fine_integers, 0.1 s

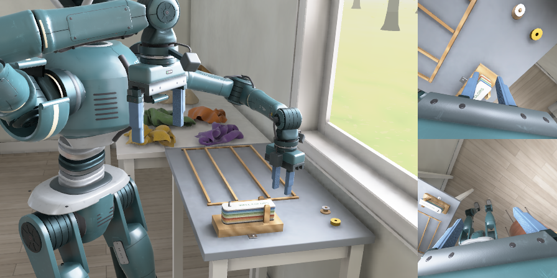R 376 -179 412, 0 0 -100, 0 -100 0, 110. L 433 322 110, 0 0 -100, 93 -36 0, 38. Base. Camera 869 -810 668, -49 81 -33, 85 53 3
37639,-17883,41210,-31408,-1,-12,11000,43260,32229,10963,25861,17801,-87,3801,0,0,0

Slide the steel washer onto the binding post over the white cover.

37649,-17887,41205,-31409,0,-7,11000,45553,35181,9963,24326,19904,38,3801,-14,0,3
